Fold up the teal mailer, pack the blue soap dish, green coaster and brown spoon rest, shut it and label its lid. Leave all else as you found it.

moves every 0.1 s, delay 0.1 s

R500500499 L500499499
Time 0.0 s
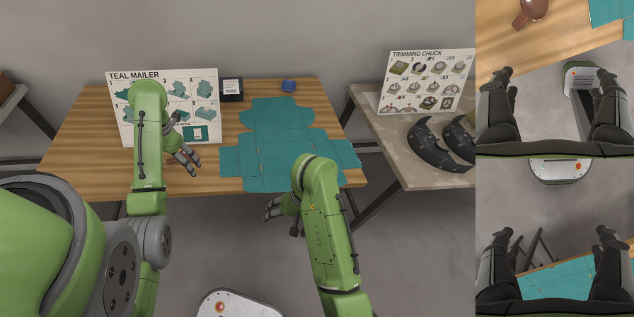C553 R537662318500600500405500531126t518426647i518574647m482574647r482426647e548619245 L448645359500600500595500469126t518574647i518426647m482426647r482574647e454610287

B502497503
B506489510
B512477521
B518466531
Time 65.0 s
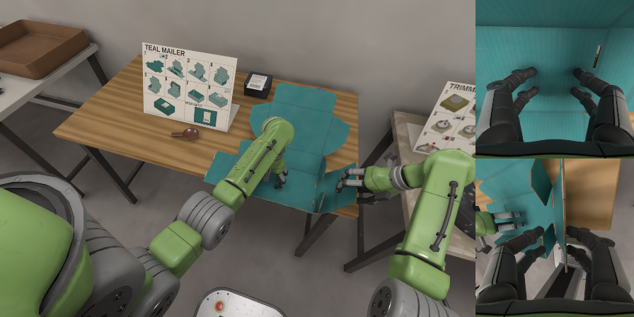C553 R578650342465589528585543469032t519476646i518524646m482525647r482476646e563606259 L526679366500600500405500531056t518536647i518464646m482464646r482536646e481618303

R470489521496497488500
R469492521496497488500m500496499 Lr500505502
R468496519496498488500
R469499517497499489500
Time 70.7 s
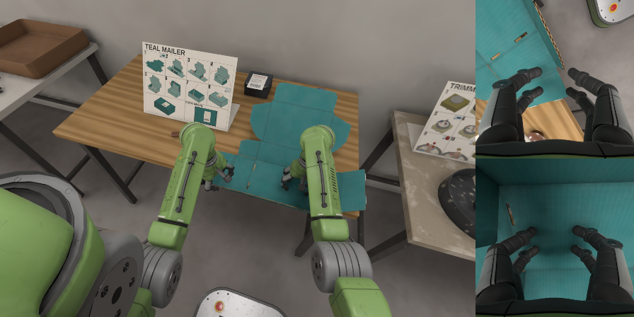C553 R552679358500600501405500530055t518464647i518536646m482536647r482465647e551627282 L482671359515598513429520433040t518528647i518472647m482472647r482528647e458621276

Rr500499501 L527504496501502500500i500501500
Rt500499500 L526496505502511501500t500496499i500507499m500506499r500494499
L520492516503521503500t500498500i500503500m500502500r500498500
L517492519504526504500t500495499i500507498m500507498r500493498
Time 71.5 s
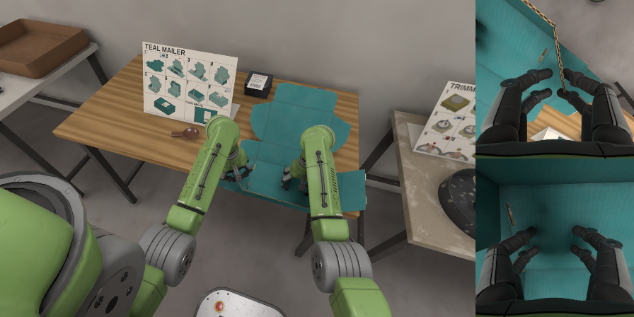C553 R552679358500600501405500530055t518464647i518535646m482535647r482464647e551628281 L500668366515598513403517484000t518512642i518496639m482494639r482506639e464620287

Rr500498501 L525498502505530504500t500509505i500482508m500486507r500514507
Rt501499499 L525499499504528504500t500511506i500478509
L525501496504525503500t500511506i500480508
Rm500502501 L524503494502515501500t500506503i500494502
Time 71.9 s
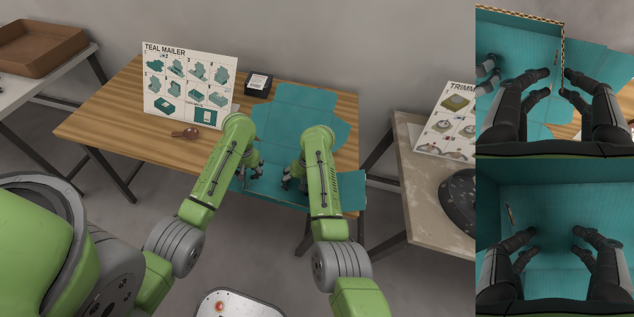C553 R552679358500600501405500530056t519464646i518536646m482536646r482464646e551628281 L510668366515598513404511525029t519523648i518478647m482482646r482518646e468621290

Ri500503502 L523503493501505500500i500501500
R500512497t499501501 L521505491t500499500i500503499
L519506489500500500500t500497499
Ri500504502 L516507486t500496498
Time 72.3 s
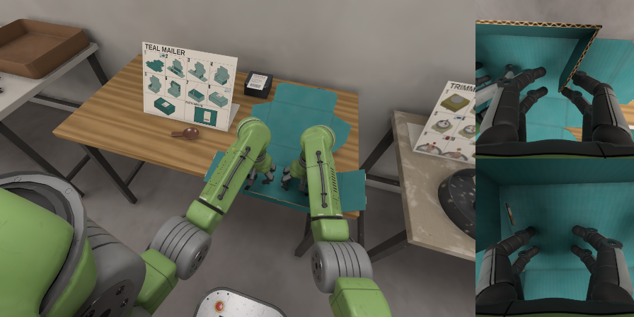C553 R552679358500600501405499530055t518464647i518535647m482536647r482464646e551628281 L519670362515598514405510530031t519525649i518479647m482481646r482520646e470622289

L514508484t500495498
L510509482i500501500
L507509482t500496499
L504505489
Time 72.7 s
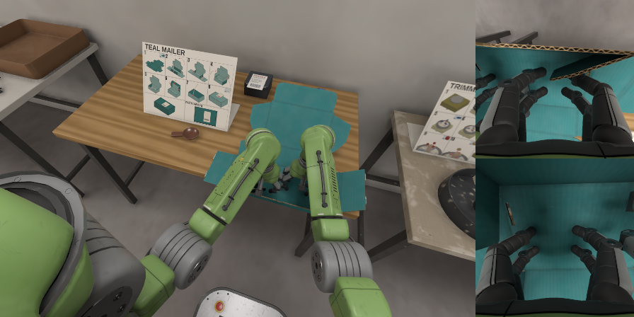C553 R552679358499600501405499530055t518464647i518535647m482536647r482464646e551627282 L523673354515598514405510530026t518521647i518480647m482480646r482520646e469623285

Lt500497499
Ri500505501 Le500515501
Rr500497502 L499500502t500501499i500497500m500497500r500503500
L497495512t500504500i500496500m500496500r500504500
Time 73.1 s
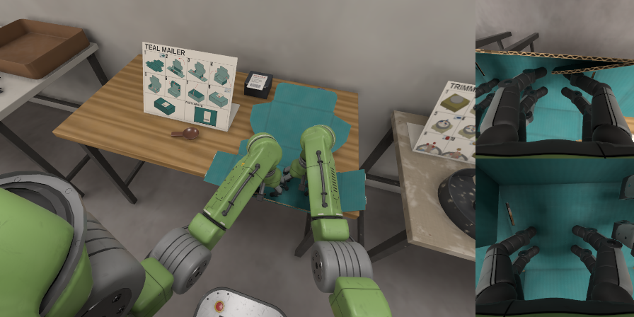C553 R552679358499600501405499530055t518464647i518535647m482536647r482464646e551627282 L524673353515598514405510530024t518519646i518479647m482480646r482520646e469625284

Rm500502500 L493490523t500505500m500496500
Rt501500499 L485489526t500505500
Re500502498 L478491523t500503500e498502511
L472493517500497499500t500500501
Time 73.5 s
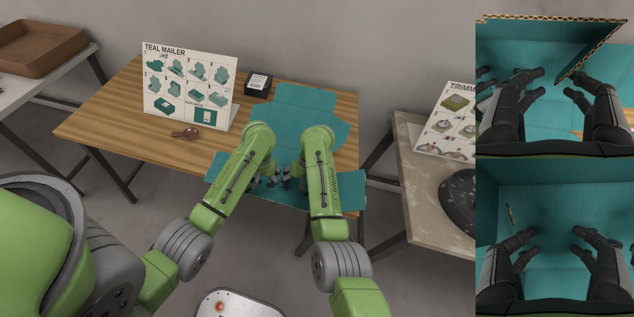C553 R552679358500600501405500530055t519464646i518536646m482536647r482465647e550627281 L518669363515598513405510530033t518525646i518476647m482476646r482523646e470624290

L470494512499493499500
Rr500496501 L474492507498490499500t500499500
Rt499500500i500505501 L481486505498490499500
L489470503499493500500
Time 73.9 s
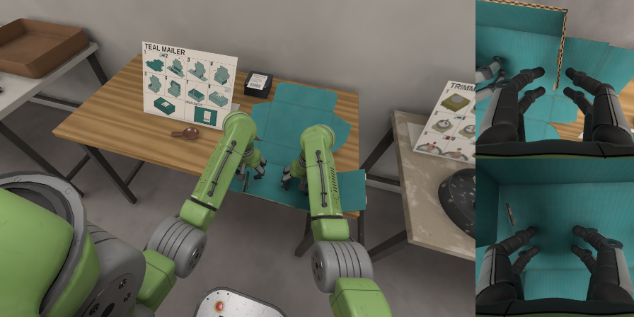C553 R552678358500600501405500530055t519464646i518535646m482536646r482464646e551627281 L507664366516598513403513518032t518524647i518476647m482476646r482524646e467623290

L495458501
Rt500500501i500506502 L499468501
L500488501
hold
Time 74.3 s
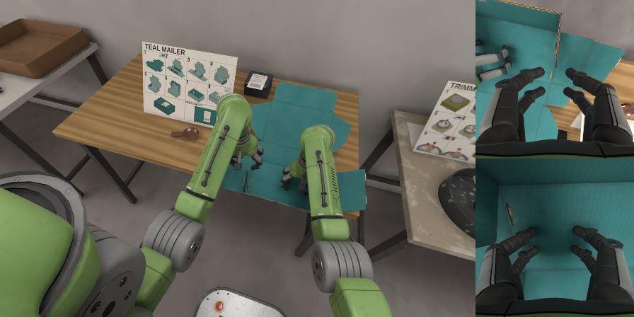C553 R552678358500600501405500530055t518464647i518536646m482536646r482464646e550627282 L505652366515598514402513516032t518524646i518476647m482476646r482524646e467617292

Rr500496502
Ri500506502
hold
L502501501
Rt500499500
Ri500507502 L502501501
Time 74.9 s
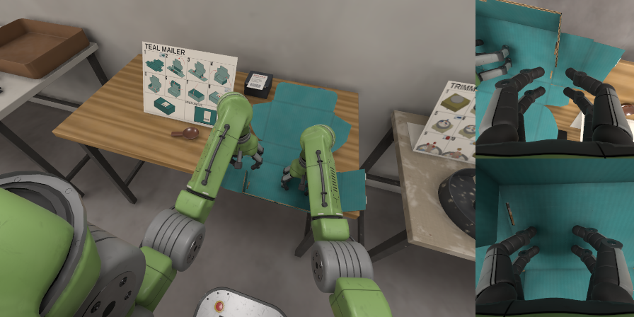C553 R552678358500600501405500530055t518464647i518535646m482537647r482464647e551627282 L506653367515598513402513516032t518524646i518476647m482476646r482524646e467617292

hold
Rr500495502
hold
Rm500500501 L498500511499510499500t500504500i500496500m500496500r500504500
Rm500500501r500495501 L494500529498529499500
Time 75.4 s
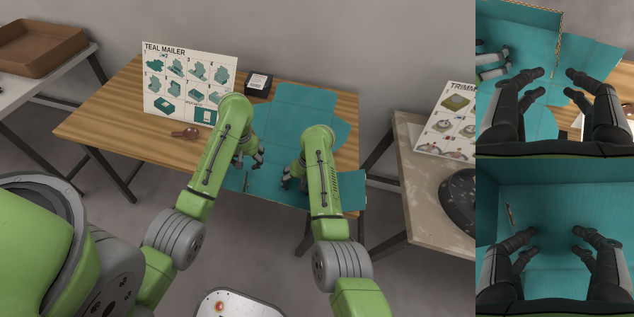C553 R552678358500600501405500530056t518464647i518535647m482537647r482464647e551627282 L506653367515598513402513517032t518524646i518476647m482476646r482524646e468617294

Rm500499500 L490505541499543497500r500504500
Ri500508501 L487515543500547494500
L485522541503547491500
Rt500501500 L485523543506546489500
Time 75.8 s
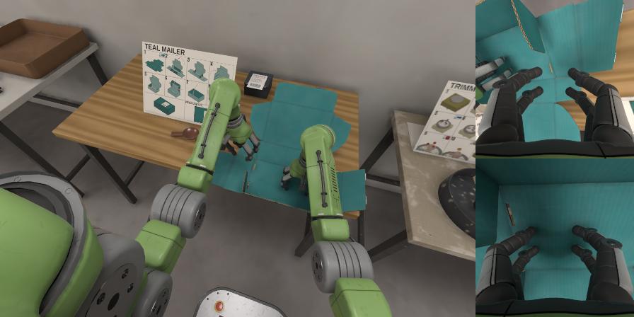C553 R552678358500600501405499530056t518464647i518535647m482537647r482464646e551627281 L501657382525597499430519569040t518528646i518472647m482472646r482528646e467614313

L485522543508545487500
Rm500499500 L483521542511544484500
L486516531511533486500
Rm500498500 L493508516507516493500
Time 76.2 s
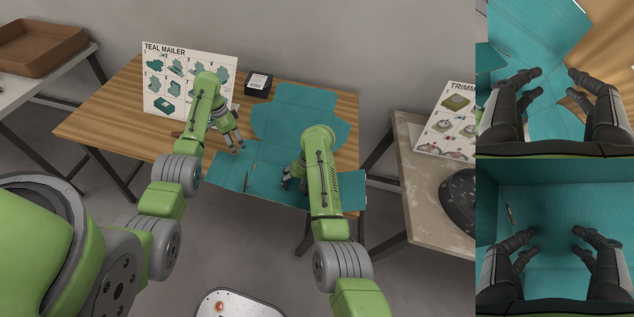C553 R552678358500600501405500530056t518464647i518535646m482537647r482464646e551627281 L495665399540591488490518598040t518528646i518472647m482472646r482528646e462609331

Ri500509502
hold
hold
Ri500510502
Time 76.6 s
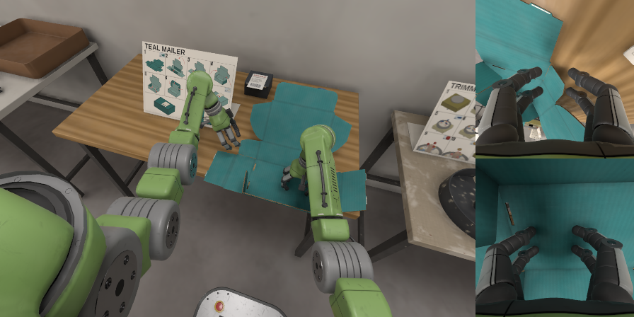C553 R552678358500600501405500530055t518464647i518535646m482537647r482464646e551627281 L494666401542590488498514599040t518528646i518472647m482472646r482528646e461609332

Rm500498500 L500504500
L500519500
Rr500495502 L503532498500501500500
L514525494
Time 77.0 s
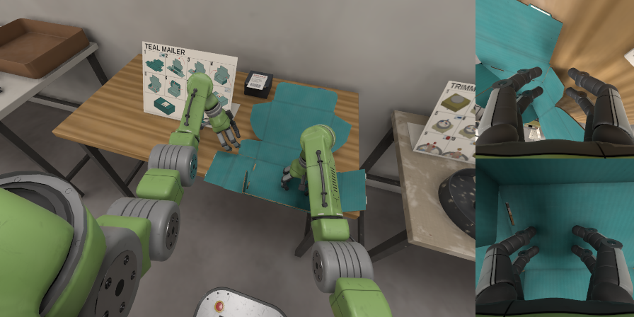C553 R552678358500600501405500530055t518464647i518535646m482537647r482464646e551627281 L494671401542590488498514599040t518528646i518472647m482472646r482528646e462611332

Rm500498500 L524508490500498501500t500498500i500502500m500502500r500498500
Ri500511502 L520492483496487504500t500496499i500507498m500506499r500494499
Rm500498500 L510483477491476507500t500498500i500502500m500502500r500498500
L506482477488470508500t500496499i500506499m500505499r500495499
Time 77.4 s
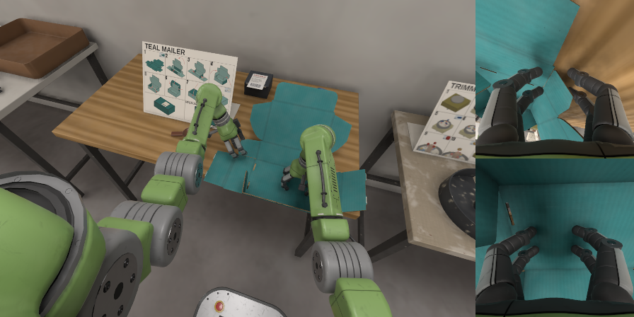C553 R552678357500600501405500530055t518464647i518535647m482536647r482464647e550627281 L501673396540591490486517598034t518525646i518476646m482475646r482526646e465616325

L509485479488469508500t500491498i500513496m500513496r500486496
Ri500511501m500501500 L513487480489469509500t500483494i500525490m500525490r500474490
L517489481490468510500t500477490i500532484m500532484r500465483e510500483
L520491482492467511500t500484492i500522488m500523488r500474486e513500485
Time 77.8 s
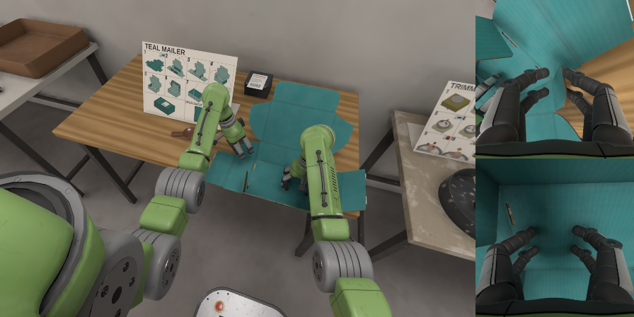C553 R552678358500600501405500530055t518464647i518535646m482535647r482464647e551627281 L505667387533594492442526577003t518512642i518493640m482493640r482511642e468617316

Re500507498 L522494484494467511500t500511506i500483508m500483508r500512506e508498492
L524497486495468510500i500483508m500478510r500514507
Ri500511502 L525500488497472509500i500484507m500477509r500516507
L524502490499483507500m500492503r500511504
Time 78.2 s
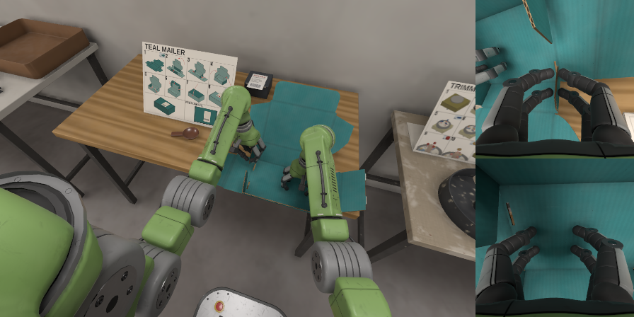C553 R552678358500600501405500530055t518464647i518536646m482535646r482465647e550628282 L514665381521598498410520539018t518518646i518484646m482481647r482520647e474616311

L523505491501494504500t500502500m500502499r500501500
Rm500501501r500493502 L522507494502499502500t500501500r500496498
Rm500501500r500493501 L522509496502500502500r500493498
L522511499502500502500r500493498
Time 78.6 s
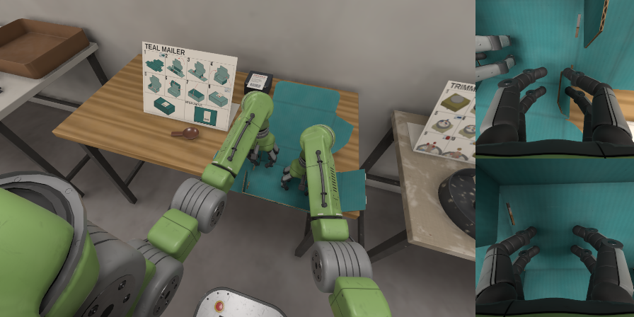C553 R552678358500600501405500530055t518464647i518536646m482535647r482465647e550628282 L523667378515599501406514530024t518520646i518480646m482479647r482525648e479616310

Rm500502500 L520513502502500502500
L518513506r500495498
Rt500499500 L515513507501500500500m500501500r500496499
Ri500512502 L509508505
